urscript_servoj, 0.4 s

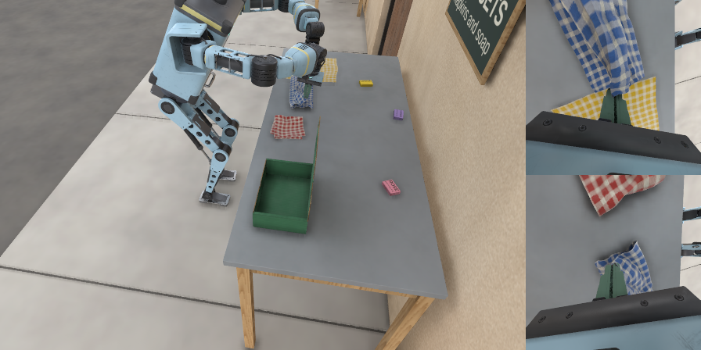R joints 120 28 -98 86 98 -86 -28, 537 -136 78, -12 1 -99, -99 7 12, 2. L joints 120 25 -98 89 97 -86 122, 522 105 77, -11 0 -99, -86 51 9, 2. Torso joints 387. Base. Camera 554 -1558 973, -11 69 -71, 99 15 0
servoj([2.0897, 0.4885, -1.7048, 1.5087, 1.7034, -1.5020, -0.4893]) # right
rq_move(251) # right
servoj([2.0898, 0.4357, -1.7053, 1.5449, 1.6965, -1.4929, 2.1356]) # left
rq_move(251) # left
set_torso([0.387])
set_base([0.000, 0.000, 0.0000])

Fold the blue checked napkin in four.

servoj([2.0396, 0.4178, -1.7052, 1.3295, 1.7171, -1.5106, -0.5823]) # right
rq_move(248) # right
servoj([2.0582, 0.3794, -1.7351, 1.3891, 1.7228, -1.4905, 2.0326]) # left
rq_move(253) # left
